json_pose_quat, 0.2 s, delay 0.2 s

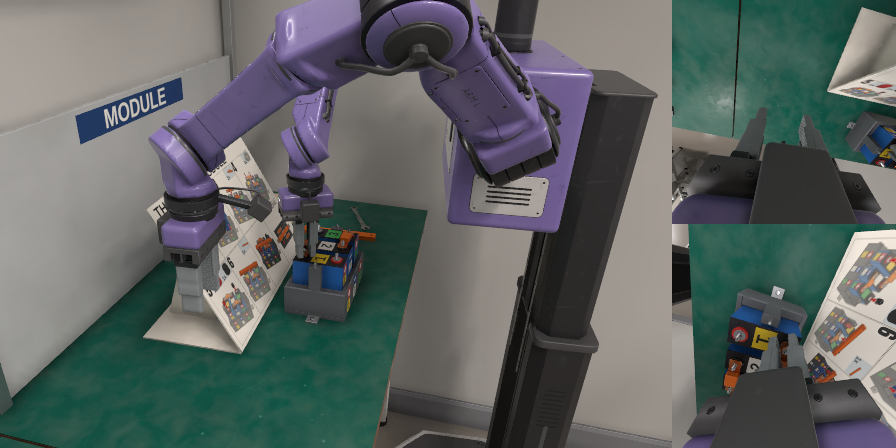R 377 45 935, 0 0 -100, 91 41 0, 13. L 466 337 1013, 0 0 -100, -3 -100 0, 46. Base. Camera 195 943 1435, 12 -89 -44, -99 -15 3
{"right": {"position": [0.377, 0.045, 0.935], "rotation": [0.002, -0.545, -0.839, 0.001], "gripper": 0.013}, "left": {"position": [0.466, 0.337, 1.013], "rotation": [0.000, -1.000, 0.013, 0.001], "gripper": 0.046}, "base": [0.000, 0.000, 0.000]}

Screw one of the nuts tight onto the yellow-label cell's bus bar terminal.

{"right": {"position": [0.374, 0.042, 0.935], "rotation": [0.000, -0.342, -0.940, -0.002]}, "left": {"position": [0.467, 0.337, 1.013], "rotation": [0.001, -1.000, 0.013, 0.001]}}
